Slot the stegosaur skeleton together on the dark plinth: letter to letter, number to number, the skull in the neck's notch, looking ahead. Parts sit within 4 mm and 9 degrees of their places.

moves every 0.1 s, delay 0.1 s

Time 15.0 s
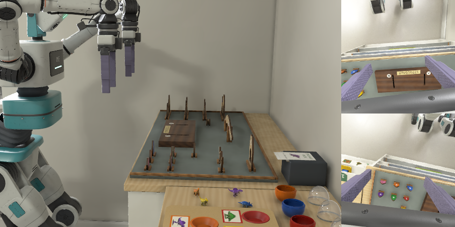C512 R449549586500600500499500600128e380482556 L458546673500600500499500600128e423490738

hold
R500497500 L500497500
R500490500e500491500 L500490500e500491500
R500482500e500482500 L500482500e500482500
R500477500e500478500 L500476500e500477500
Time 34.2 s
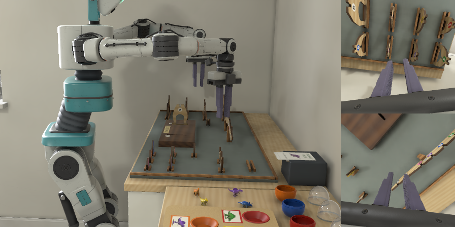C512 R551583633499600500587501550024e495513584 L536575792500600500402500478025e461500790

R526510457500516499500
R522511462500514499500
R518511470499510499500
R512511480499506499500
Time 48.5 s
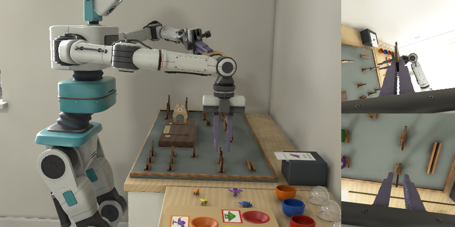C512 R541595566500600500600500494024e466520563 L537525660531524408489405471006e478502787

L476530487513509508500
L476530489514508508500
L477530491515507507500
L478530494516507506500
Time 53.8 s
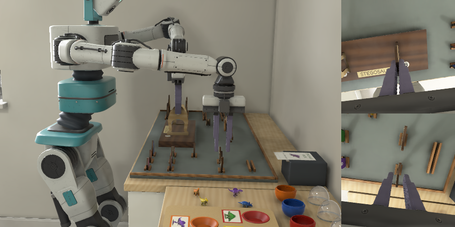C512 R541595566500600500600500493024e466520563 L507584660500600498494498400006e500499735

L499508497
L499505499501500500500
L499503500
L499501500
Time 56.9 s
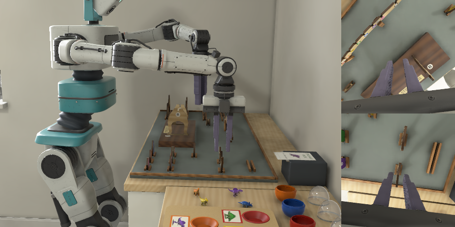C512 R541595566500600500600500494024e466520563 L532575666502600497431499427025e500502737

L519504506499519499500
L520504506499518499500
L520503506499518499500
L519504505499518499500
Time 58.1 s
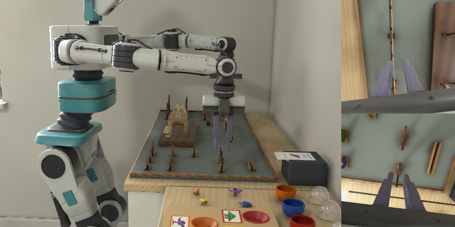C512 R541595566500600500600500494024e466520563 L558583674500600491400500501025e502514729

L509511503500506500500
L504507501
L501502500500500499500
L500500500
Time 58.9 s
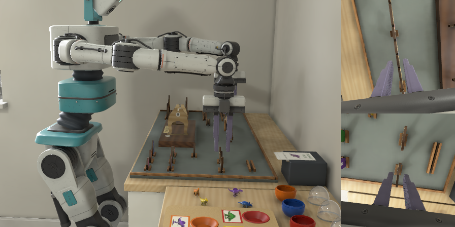C512 R541595566500600500600500494024e466520563 L561587674500600491400500506025e502516726

L500514500
L499515500
L500513500
L500510500
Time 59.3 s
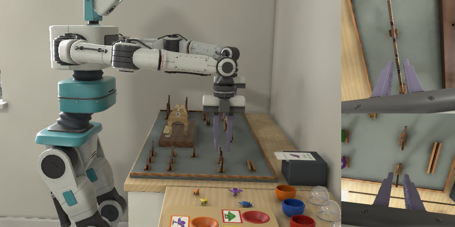C512 R541595566500600500600500494024e466520563 L561593674500600491400500506025e502519726

L500507500
L500504500
hold
hold
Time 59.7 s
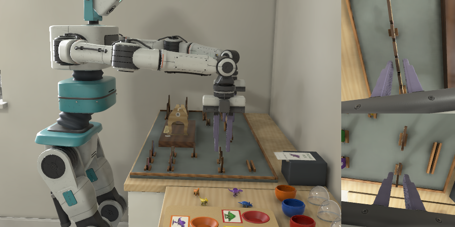C512 R541595566500600500600500494024e466520563 L561595674500600491400500506025e502520726

L500500500500500500476
hold
hold
hold
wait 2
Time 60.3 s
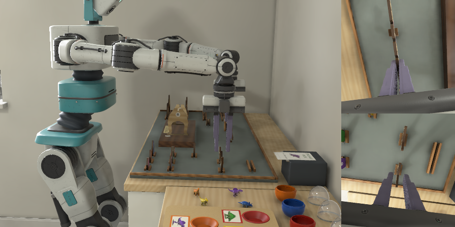C512 R541595566500600500600500494024e466520563 L561595674500600491400500506006e502520726

L500499500
L500495500
L500488500
L499480500
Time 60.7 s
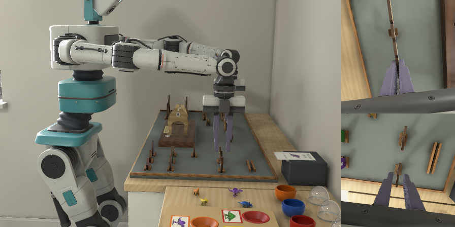C512 R541595566500600500600500494024e466520563 L561593674500600491400500506005e502519726

L498474500
L490472501
L481471501
L470472502
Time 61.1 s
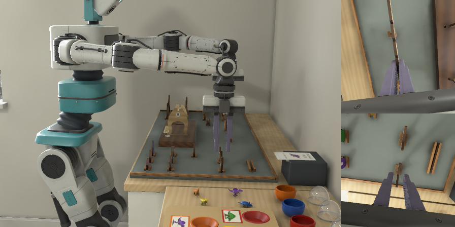C512 R541595566500600500600500494024e466520563 L558583675500600491400501506005e502514729

L461474503e496479534
L456478503e494479532
L453482503
L452486503
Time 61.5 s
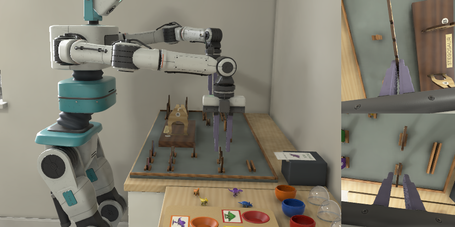C512 R541595566500600500600500494024e466520563 L541572676501600491400501506005e500505743

L452489503
L452493503
L454497503
L461503502
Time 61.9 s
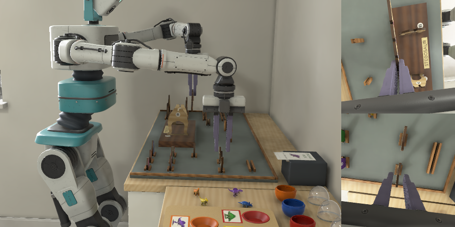C512 R541595566500600500600500494024e466520563 L520568677501600491400501506005e497501754

L470508501
L482511501
L491511500
hold
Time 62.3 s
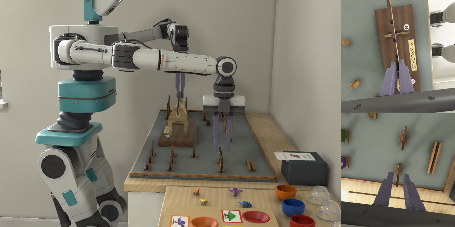C512 R541595566500600500600500493024e466520563 L509572678500600491400501506005e496501758

L499502500
hold
hold
L500503500
L500506501
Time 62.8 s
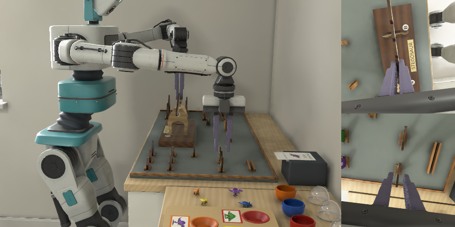C512 R541595566500600500600500494024e466520563 L508573678500600491400500506005e496502758

L500507501
L500507501
L500509500
L500512500
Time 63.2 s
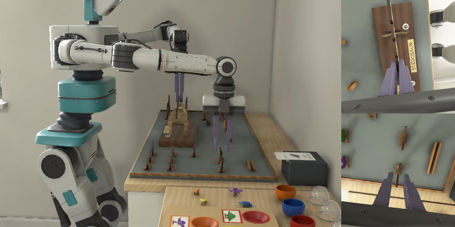C512 R541595566500600500600500494024e466520563 L508576678500600491400500506005e497503758

L500515500
L500515500e501503499
L500511500
L500506499
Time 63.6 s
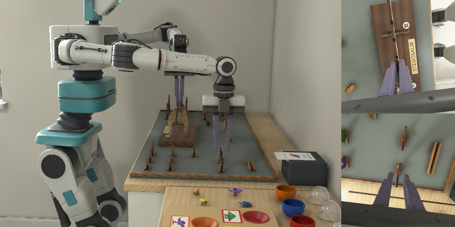C512 R541595566500600500600500494024e466520563 L508580678500600492400500506006e497505758

L500504499
L500502499
hold
hold
L500502500500500500519
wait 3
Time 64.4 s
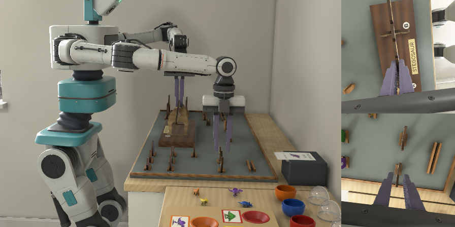C512 R541595566500600500600500494024e466520563 L508580678500600492400500506006e497505757

hold
hold
L500498499
L500493499
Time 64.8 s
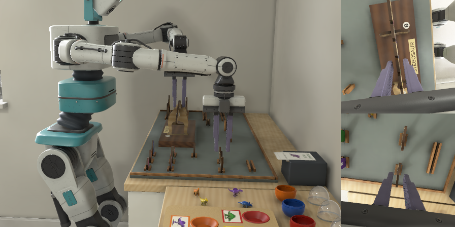C512 R541595566500600500600500494024e466520563 L508581678500600492400500506024e497505757

L500487500
L500482500
L500479501
L499483505
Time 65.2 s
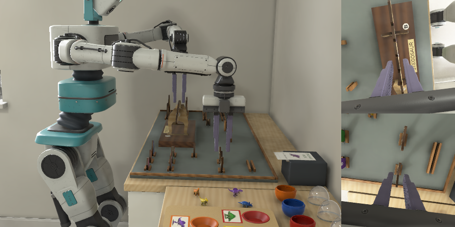C512 R541595566500600500600500494024e466520563 L508575678500600492400500506024e497503758

L498489512
L497495523
L496498532
L494500542501500500500
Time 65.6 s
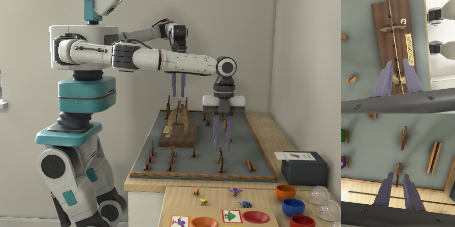C512 R541595566500600500600500494024e466520563 L507570685500600492400501506024e494501763

L492502550502500500500
L492505553e471505544
L492506554502500501500
L492507553503500501500
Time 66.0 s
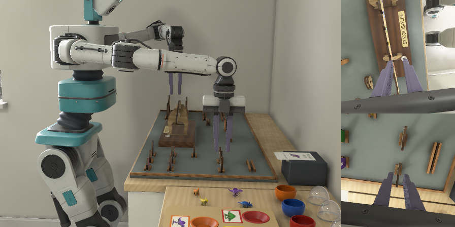C512 R541595566500600500600500494024e466520563 L504572707500600493400501506024e484503781

L492508553
L493509553502500500500
L493510553503500500500
L492512553
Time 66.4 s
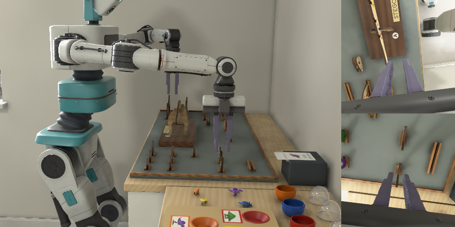C512 R541595566500600500600500494024e466520563 L500576733500600496400500506024e463511801

L492514552502500500500
L492516552503500500500
L493517549
L495518541502500500500
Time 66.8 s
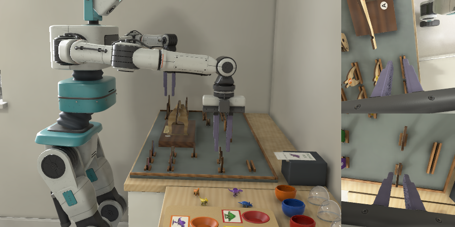C512 R541595566500600500600500494024e466520563 L497582753500600498400500506024e448516808

L496519532
L497517520
L499513510501500500500
L500507503
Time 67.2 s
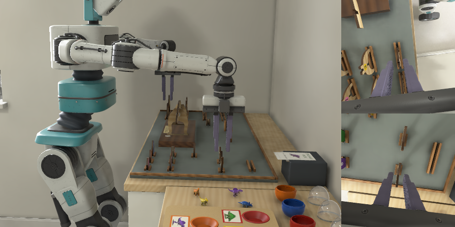C512 R541595566500600500600500493024e466520563 L496589765500600499400500506024e436519810

hold
hold
L500500500
R500501500 L500501500
R501506500 L500505500
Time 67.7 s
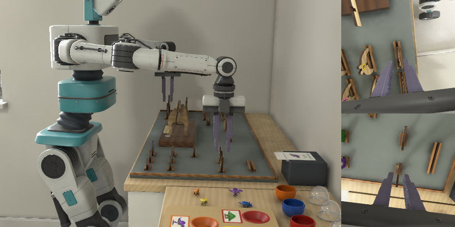C512 R541595566500600500600500493024e466520563 L496590765500600500400500507024e435520810

R501513501 L499509500
R500517501 L500512500
R500518500 L500512500
R500516500 L500509500
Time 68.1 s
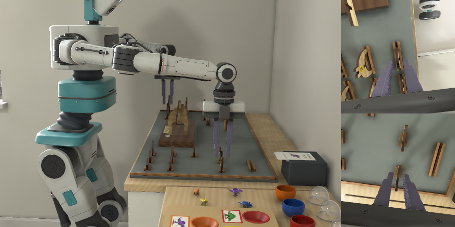C512 R541600567500600500600500493024e467522563 L495595765500600500400500507024e435520810

R500513500 L500505500
R500508500 L500502500
R500504500
R500502500
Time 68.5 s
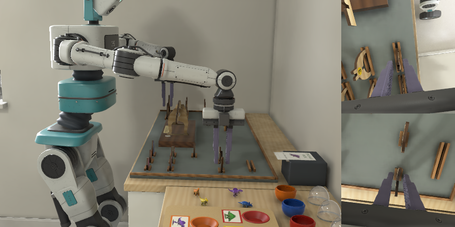C512 R541605566500600500600500493024e467525564 L495597765500600500400500507024e436520810

hold
R500500500501500500476 L500500500501500500476
hold
hold
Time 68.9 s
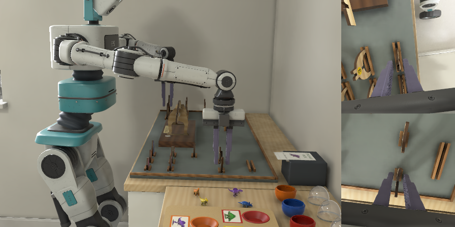C512 R541606566500600500600500493023e467525564 L495597765500600501400500506022e436520810

hold
hold
hold
R500499500 L500499500
R500494500 L500494500
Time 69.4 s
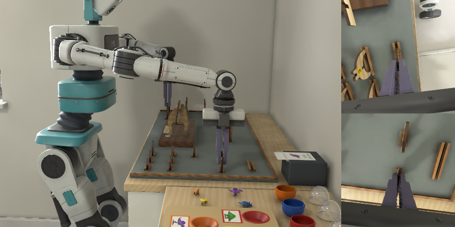C512 R541606566500600500600500493005e467525564 L495597765500600501400500507006e436520810

R500488501500499500500 L500487499500499500500
R498480505500495500500 L501478497500493500500
R495474510500490500500 L502471493500487500500
R491472517500485500500 L503470487499484501500
